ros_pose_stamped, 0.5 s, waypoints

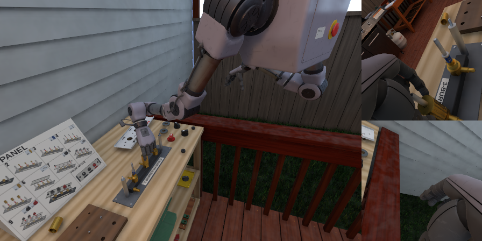R 399 -330 286, 0 0 -100, 100 0 0, 96, tips 15 -12 123, 26 105 124, 5 106 125, -16 106 122, -40 102 103. L 412 321 100, 0 0 -100, 97 -23 -1, 17, tips 15 -24 125, 22 -68 126, 5 -43 74, -11 -40 66, -27 -38 59. Base. Camera -262 617 686, 69 -54 -49, -63 -77 -4
right_pose: {position: {x: 0.3995, y: -0.3300, z: 0.2857}, orientation: {x: -0.706, y: -0.708, z: 0.001, w: 0.002}}
right_gripper: {position: 0.0960}
right_thumb: {thumb_x: 0.0150, thumb_y: -0.0121, thumb_z: 0.1231}
right_index: {index_x: 0.0259, index_y: 0.1054, index_z: 0.1244}
right_middle: {middle_x: 0.0050, middle_y: 0.1063, middle_z: 0.1253}
right_ring: {ring_x: -0.0161, ring_y: 0.1062, ring_z: 0.1217}
right_little: {little_x: -0.0397, little_y: 0.1020, little_z: 0.1032}
left_pose: {position: {x: 0.4123, y: 0.3206, z: 0.1005}, orientation: {x: -0.784, y: -0.620, z: 0.001, w: 0.003}}
left_gripper: {position: 0.0170}
left_thumb: {thumb_x: 0.0153, thumb_y: -0.0238, thumb_z: 0.1246}
left_index: {index_x: 0.0224, index_y: -0.0682, index_z: 0.1257}
left_middle: {middle_x: 0.0050, middle_y: -0.0432, middle_z: 0.0740}
left_ring: {ring_x: -0.0113, ring_y: -0.0402, ring_z: 0.0659}
left_little: {little_x: -0.0271, little_y: -0.0379, little_z: 0.0595}
base: {forward: 0.0000, left: 0.0000, turn_left: 0.000}

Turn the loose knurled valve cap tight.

right_thumb: {thumb_x: 0.0150, thumb_y: -0.0120, thumb_z: 0.1231}
left_pose: {position: {x: 0.4123, y: 0.3206, z: 0.1009}, orientation: {x: -0.820, y: -0.572, z: 0.001, w: 0.003}}
left_gripper: {position: 0.0000}
left_thumb: {thumb_x: 0.0170, thumb_y: -0.0486, thumb_z: 0.1169}
left_index: {index_x: 0.0202, index_y: -0.0450, index_z: 0.1180}
left_middle: {middle_x: 0.0050, middle_y: -0.0432, middle_z: 0.0710}
left_ring: {ring_x: -0.0113, ring_y: -0.0402, ring_z: 0.0629}
left_little: {little_x: -0.0271, little_y: -0.0379, little_z: 0.0565}
base: {forward: -0.0001, left: 0.0002, turn_left: 0.000}
